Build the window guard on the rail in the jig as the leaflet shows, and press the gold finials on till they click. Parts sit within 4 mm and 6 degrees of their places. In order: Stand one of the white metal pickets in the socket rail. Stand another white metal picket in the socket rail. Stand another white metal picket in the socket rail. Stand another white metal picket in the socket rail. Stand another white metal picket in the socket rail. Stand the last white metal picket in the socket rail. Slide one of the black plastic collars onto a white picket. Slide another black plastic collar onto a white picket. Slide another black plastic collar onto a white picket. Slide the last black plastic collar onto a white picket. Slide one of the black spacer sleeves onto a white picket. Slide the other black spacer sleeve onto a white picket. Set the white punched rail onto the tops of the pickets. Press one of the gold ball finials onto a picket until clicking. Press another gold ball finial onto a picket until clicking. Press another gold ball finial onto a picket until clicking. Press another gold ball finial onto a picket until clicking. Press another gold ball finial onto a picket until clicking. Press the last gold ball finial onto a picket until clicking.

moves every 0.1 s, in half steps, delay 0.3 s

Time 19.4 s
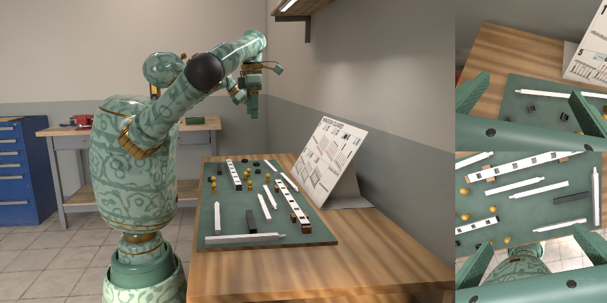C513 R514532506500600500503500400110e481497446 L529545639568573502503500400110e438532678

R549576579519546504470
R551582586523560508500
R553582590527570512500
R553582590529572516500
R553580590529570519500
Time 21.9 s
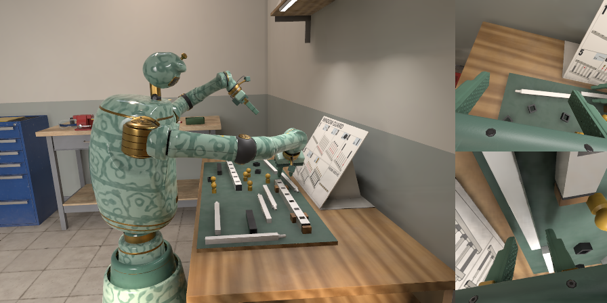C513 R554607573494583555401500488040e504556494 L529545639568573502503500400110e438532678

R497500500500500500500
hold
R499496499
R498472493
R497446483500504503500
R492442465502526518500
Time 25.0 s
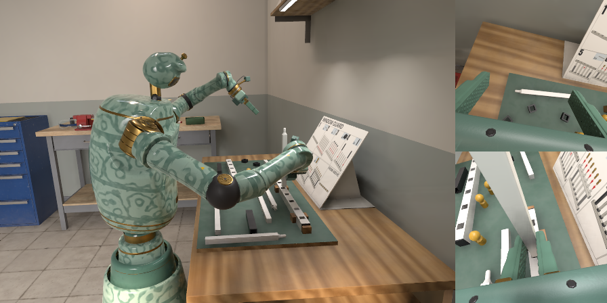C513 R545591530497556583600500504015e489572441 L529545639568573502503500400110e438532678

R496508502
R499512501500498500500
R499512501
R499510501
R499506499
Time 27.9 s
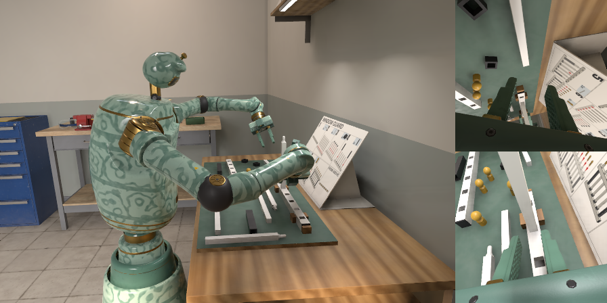C513 R544592515499559581600498502028e485570435 L541582613522577441594467492040e459535671

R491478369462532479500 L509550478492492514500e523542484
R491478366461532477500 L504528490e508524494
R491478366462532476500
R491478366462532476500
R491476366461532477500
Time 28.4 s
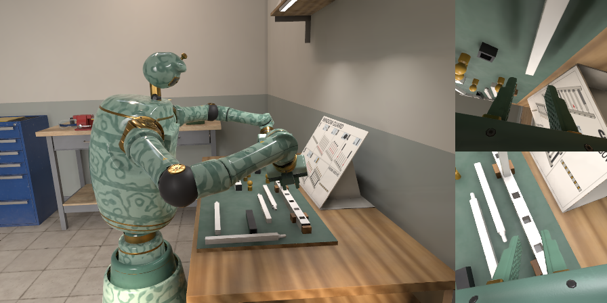C513 R542585480530577557595478480028e466557414 L545597605508570429599501513040e471545664

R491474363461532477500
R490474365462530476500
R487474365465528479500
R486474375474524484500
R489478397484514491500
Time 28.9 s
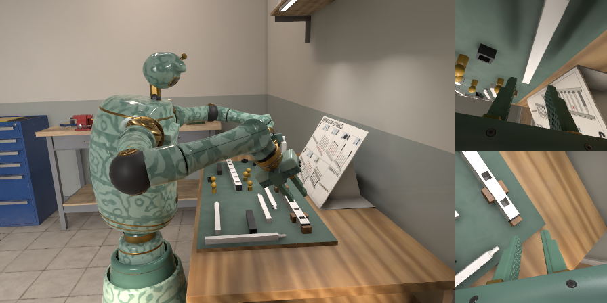C513 R539578442559580515579448467028e444546404 L545597605509570429599500513040e471546664

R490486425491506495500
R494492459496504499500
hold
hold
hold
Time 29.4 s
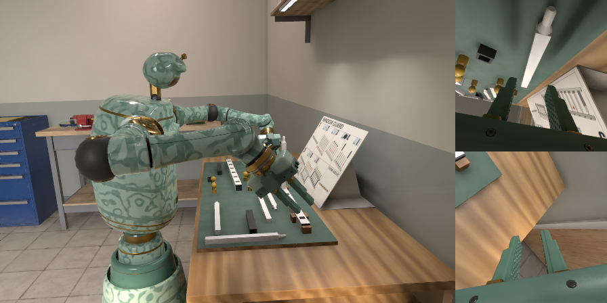C513 R536573414568573492567434466028e429537403 L545597605509570429599500513040e471546664

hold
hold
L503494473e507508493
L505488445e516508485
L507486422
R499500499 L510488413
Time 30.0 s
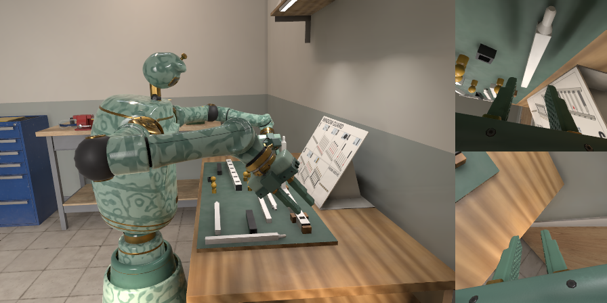C513 R536573415567573491567434466028e429537403 L545597604509570429599500513040e471546664

L506502432
L504516460
L501514482
hold
hold
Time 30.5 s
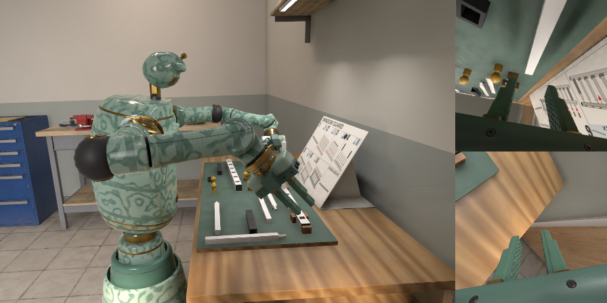C513 R536573414567573491567434466028e429537403 L547596585509570430599500513040e478547658

hold
hold
hold
L500498503
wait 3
L498516493
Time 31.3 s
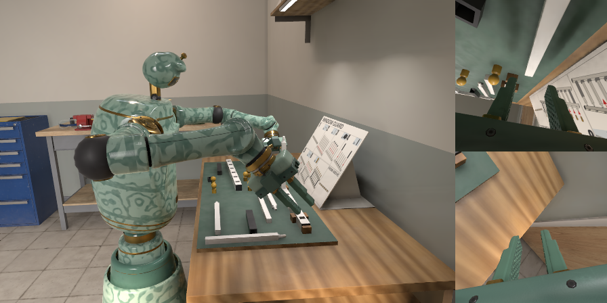C513 R536573414567573491567434466028e429537403 L548597584509570429599500513040e479548656

L497534486
L497540486
L498538490
L498532496
L500524500
L500514500
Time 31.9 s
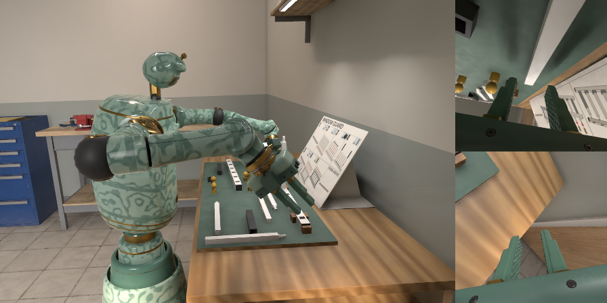C513 R536573414567573491567434466028e429537403 L547603582509570429599500513040e480550655

L500504500501500501460
hold
hold
hold
L499496499
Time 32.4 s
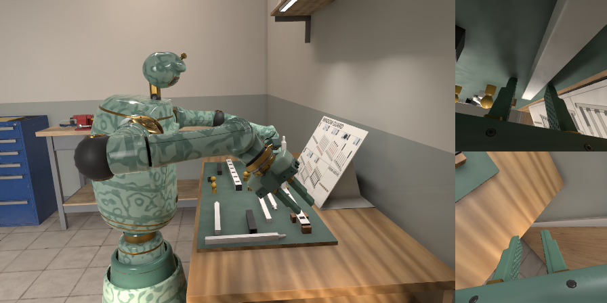C513 R536573414567573491567434466028e429537403 L547609582508570430599501512024e480553654

L499468499
L498436496501502496500
L495420479502516483500
L493422461503532470500e510466493
L494446459505550453500
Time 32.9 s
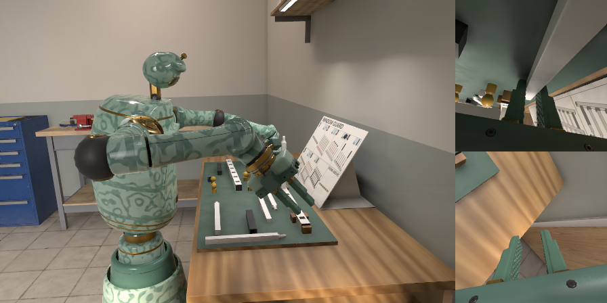C513 R536573414567573491567434466028e429537403 L547606581509571430599501513015e480552654

L496470466508566439500
L496484472508570433500
L495490473506572432500
L493492472508570433500
L496492472508570433500
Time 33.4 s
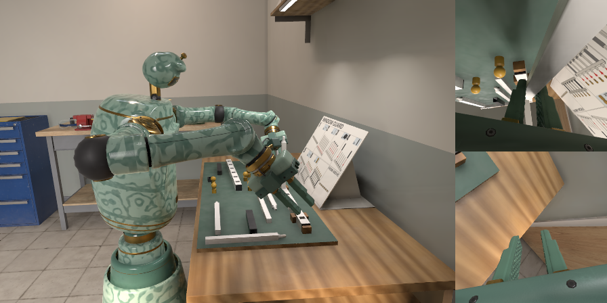C513 R536573414567573491567434466028e429537403 L546590573508571430591467476015e482547653

L496492472506570432500
L495496470506570432500
L495496470506570432500
L495496470505570433500e512516481
L495496470505570433500
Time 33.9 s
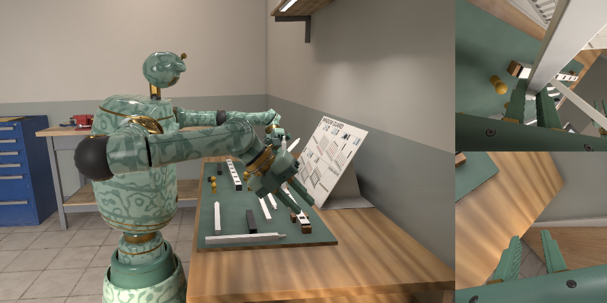C513 R536573414567573491567434466028e429537403 L545588565506571429521430432015e485553649

L495496470505572431500
L495498470505572431500
L495500470503570432500
L495502465503566435500
L494506459504560443500
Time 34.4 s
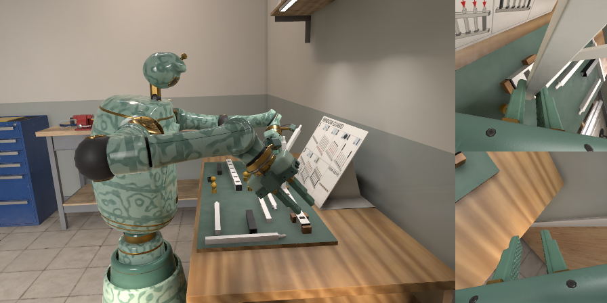C513 R536573414567573491567434466028e429537403 L544587557504571429434449445015e488559643

L496516463503538462500
L496522472501516482500
L497516486
hold
L500498500500500500500
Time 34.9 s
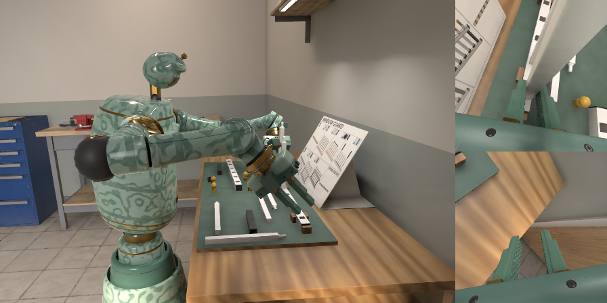C513 R536573414567573491567434466028e429537403 L543589548502571429400497494015e490566635

L500498500
L499498499500502500500
L499500499
L499502499
L499508499
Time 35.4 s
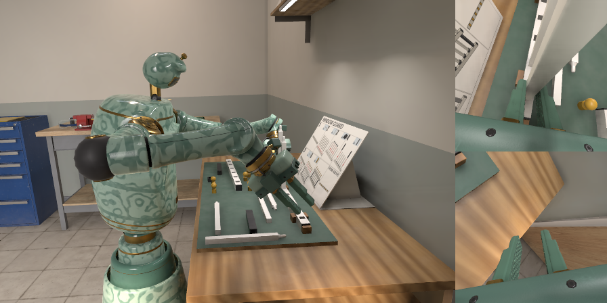C513 R536573414567573491567434466028e429537403 L543591546503571429400499496015e491567634

L499512499
L497512500
L499512501
hold
hold
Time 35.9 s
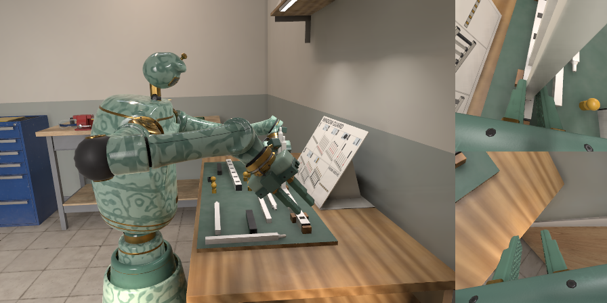C513 R536573414567573491567434466028e429537403 L543593545502571429400499496015e490568634

hold
L497510500
L497520500
L500518500
L500510500500502500513
